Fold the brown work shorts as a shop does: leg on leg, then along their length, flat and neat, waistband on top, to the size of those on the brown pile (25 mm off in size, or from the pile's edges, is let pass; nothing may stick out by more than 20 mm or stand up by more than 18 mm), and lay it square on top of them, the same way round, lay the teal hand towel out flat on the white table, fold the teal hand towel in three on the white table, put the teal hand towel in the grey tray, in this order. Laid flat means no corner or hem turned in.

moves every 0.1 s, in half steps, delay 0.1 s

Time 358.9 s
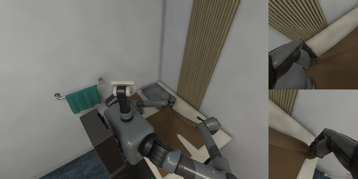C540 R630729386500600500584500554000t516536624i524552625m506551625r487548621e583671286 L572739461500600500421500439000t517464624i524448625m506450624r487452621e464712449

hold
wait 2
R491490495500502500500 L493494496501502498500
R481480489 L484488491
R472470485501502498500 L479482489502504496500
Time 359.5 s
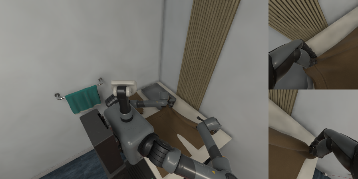C540 R629728385500600500585500553000t516536624i524552625m506551625r487548621e582669284 L571738461500600500420501440000t517464624i524448625m506450624r487452621e462713449

R468466483501502498500 L477478488502504496500e477498508
R468462480501502498500 L474478486502504496500
R463460480501504498500 L472476485502504496500
R461460479501504498500 L472476485504504497500
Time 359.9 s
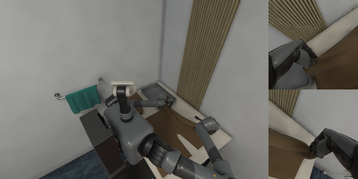C540 R622720381502600501585498552000t516536624i524552625m506551625r487548621e580664278 L566734458503600502419504442000t517464624i524448625m506450624r487452621e456713450

R464460478501502498500 L472476485504504497500
R466462479501502498500 L474478486502504496500
R468464483501504498500 L477480488
R474470486 L481482489501502498500
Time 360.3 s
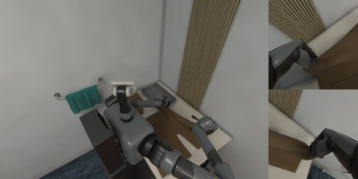C540 R614712376504600502586495550000t516536624i524552625m506551625r487548621e577657272 L560729455506600504417507444000t517464624i524448625m506450624r487452621e451713450

R479478489500502500500 L484486491501502498500
R488486493 L491492495
L496498498
hold
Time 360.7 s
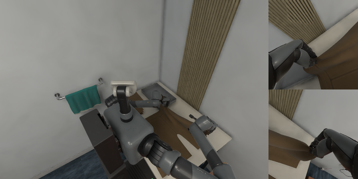C540 R611707375505600502587495549000t516536624i524552625m506551625r487548621e575654270 L558726453507600505417509445000t517464624i524448625m506450624r487452621e449713450

hold
hold
hold
R502500501 L502498501 B499500500
